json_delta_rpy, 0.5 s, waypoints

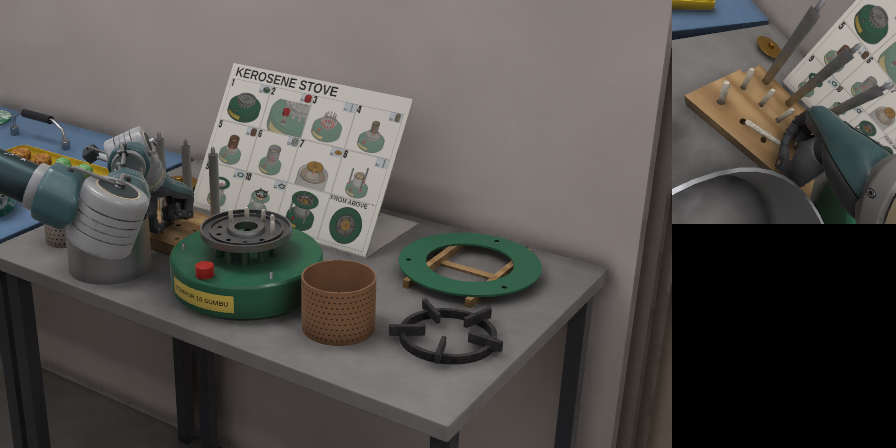R 545 -213 21, 0 0 -100, 99 17 0, 0, tips 18 40 106, 20 51 107, 6 44 70, -10 41 62, -21 40 56. Base. Camera -741 -1520 840, 75 53 -40, 58 -81 1

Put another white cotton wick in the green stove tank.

{"arm": {"position": {"x": -0.2, "y": 0.0, "z": 4.6}, "rotation": {"roll": 0.0, "pitch": 0.1, "yaw": 0.0}, "grip": 0.07, "thumb": {"thumb_x": -0.1, "thumb_y": -9.5, "thumb_z": 0.8}, "index": {"index_x": -1.7, "index_y": 12.2, "index_z": 1.0}, "middle": {"middle_x": 0.0, "middle_y": -0.1, "middle_z": 4.0}, "ring": {"ring_x": -0.8, "ring_y": -1.0, "ring_z": 3.9}, "little": {"little_x": -0.2, "little_y": 0.4, "little_z": 1.6}}, "base": {"forward": -0.1, "left": 0.1, "turn_left": 0.0}}
